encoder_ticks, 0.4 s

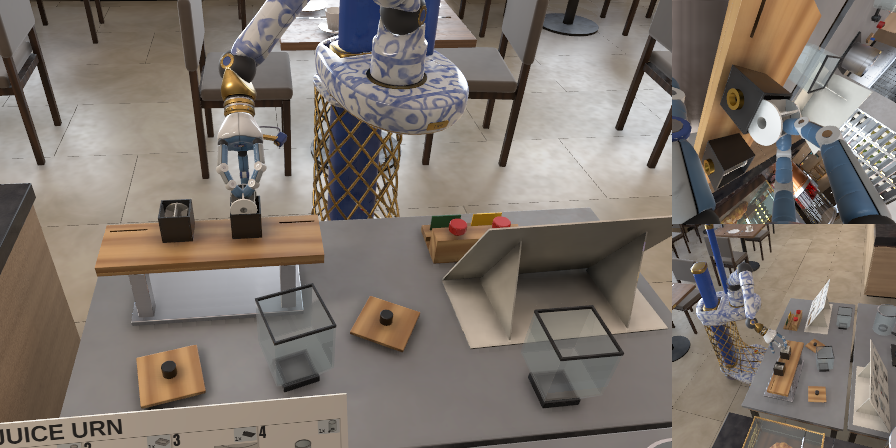R joints 53 47 -21 94 93 49 -120, 431 -517 242, 74 -20 -65, 62 -19 76, 68, tips 0 -111 129, 6 4 146, -7 4 146. Torso joints 590. Base. Camera 1341 -729 891, -72 32 -62, 38 92 3
2656,2578,1811,3120,3107,2606,678,68,0,-111,129,6,4,146,-7,4,146,590,0,0,2048

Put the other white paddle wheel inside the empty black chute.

2679,2590,1829,3140,3161,2623,605,67,0,-111,129,-7,3,139,6,3,140,590,0,0,2048
